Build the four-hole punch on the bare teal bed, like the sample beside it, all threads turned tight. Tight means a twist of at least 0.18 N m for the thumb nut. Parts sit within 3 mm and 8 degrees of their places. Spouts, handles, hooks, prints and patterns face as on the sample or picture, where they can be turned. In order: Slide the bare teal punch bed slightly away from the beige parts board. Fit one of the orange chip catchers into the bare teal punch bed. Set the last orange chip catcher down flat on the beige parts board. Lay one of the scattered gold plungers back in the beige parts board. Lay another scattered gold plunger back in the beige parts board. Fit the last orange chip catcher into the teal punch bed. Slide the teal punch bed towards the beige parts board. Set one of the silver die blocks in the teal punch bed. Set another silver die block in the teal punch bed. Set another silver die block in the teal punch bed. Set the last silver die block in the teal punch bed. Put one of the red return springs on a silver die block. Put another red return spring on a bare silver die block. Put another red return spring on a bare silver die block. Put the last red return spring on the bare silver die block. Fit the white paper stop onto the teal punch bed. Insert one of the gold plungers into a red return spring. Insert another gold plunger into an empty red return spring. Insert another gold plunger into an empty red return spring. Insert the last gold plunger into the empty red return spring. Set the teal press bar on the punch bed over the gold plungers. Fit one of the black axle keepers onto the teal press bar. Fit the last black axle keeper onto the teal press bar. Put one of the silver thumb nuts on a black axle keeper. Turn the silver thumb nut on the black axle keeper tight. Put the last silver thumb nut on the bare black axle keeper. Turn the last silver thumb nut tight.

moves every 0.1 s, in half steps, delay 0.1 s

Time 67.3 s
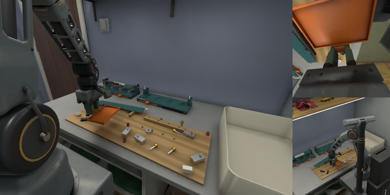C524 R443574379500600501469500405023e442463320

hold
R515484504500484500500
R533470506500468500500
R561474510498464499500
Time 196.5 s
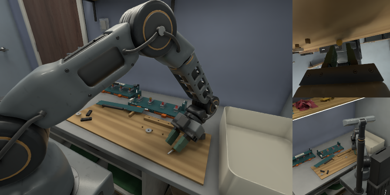C524 R524586337437564456556499417029e500496329

R500504500
hold
R500500500500500500481
hold
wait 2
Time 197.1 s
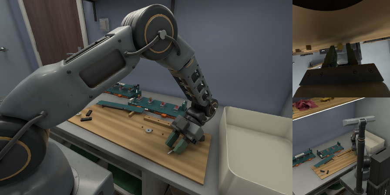C524 R524587337437564456556499417029e501498329

hold
hold
hold
hold
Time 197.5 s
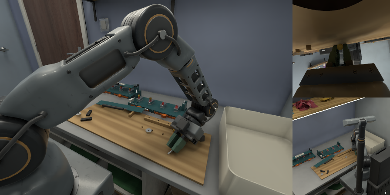C524 R524587337437564456556499417014e501498329

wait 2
R500476500
R500450503502500497500
R503434515512502484500
R508434532521502471500
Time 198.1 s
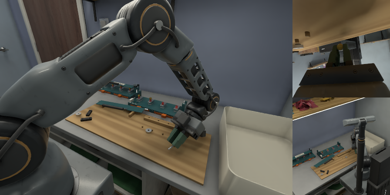C524 R524581338438566458556500417014e499494328

R512452556524502463500
R518472578525504461500
R522490589525504461500
R522500591525504461500
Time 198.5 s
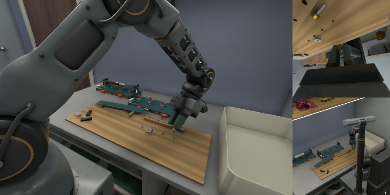C524 R527572351459587473554499416014e489482326

R521504593525504461500
R522504594525502461500
R522502594527502460500
R522500594527504460500
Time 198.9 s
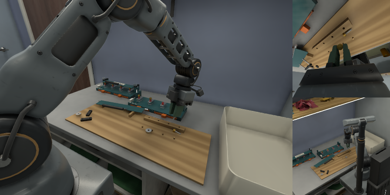C524 R532572371486598490553500415014e483480329

R522500591525504459500
R525502591525504459500
R524500593525502459500
R522502589524502460500
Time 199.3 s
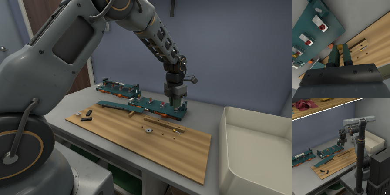C524 R537572391516598509550500413014e478479334

R521508570522504459500
R516514548523504462500
R507512526514500476500
hold
